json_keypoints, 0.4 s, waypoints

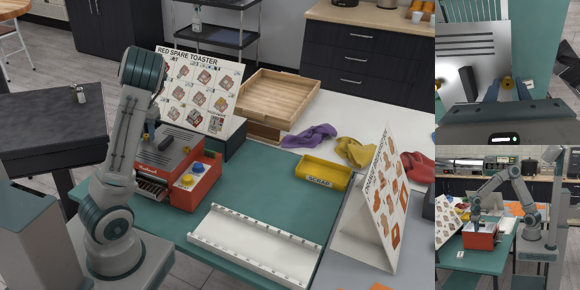R 467 148 188, 1 0 -100, 0 100 0, 36. Base. Camera -420 -522 913, 75 33 -58, 40 -92 0
{"arm": {"points": [466.7, 148.1, 308.4, 467.5, 119.7, 188.5, 467.5, 175.7, 188.3]}, "base": [0.0, 0.0, 0.000]}

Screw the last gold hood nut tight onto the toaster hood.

{"arm": {"points": [465.7, 148.7, 308.1, 469.4, 138.6, 188.1, 463.5, 157.8, 188.0]}, "base": [-0.1, 0.0, 0.000]}
